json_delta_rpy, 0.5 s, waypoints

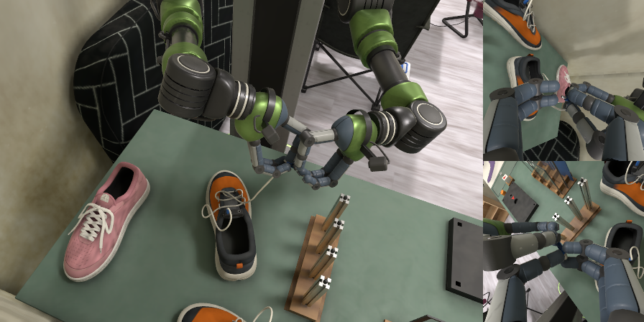R 459 107 280, 21 59 -78, 60 -70 -38, 0, tips 0 -6 128, 12 7 130, -12 2 129. L 476 122 286, 56 -69 -45, -1 -55 83, 12, tips 0 15 129, 12 -14 130, -12 -14 131. Base. Camera 810 71 790, -55 -8 -83, -22 98 4

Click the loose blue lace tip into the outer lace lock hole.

{"right": {"position": {"x": 0.0, "y": 0.0, "z": 0.1}, "thumb": {"thumb_x": 0.0, "thumb_y": 11.2, "thumb_z": -8.1}, "index": {"index_x": 0.0, "index_y": -9.5, "index_z": -5.5}, "middle": {"middle_x": 0.0, "middle_y": -7.6, "middle_z": -4.5}}, "left": {"position": {"x": -2.7, "y": 12.1, "z": 2.5}, "rotation": {"roll": 0.0, "pitch": -0.2, "yaw": -0.3}, "thumb": {"thumb_x": 0.0, "thumb_y": 0.1, "thumb_z": -0.1}, "index": {"index_x": 0.0, "index_y": -0.1, "index_z": -0.1}, "middle": {"middle_x": 0.0, "middle_y": -0.4, "middle_z": -0.1}}, "base": {"forward": -0.1, "left": 0.2, "turn_left": 0.0}}
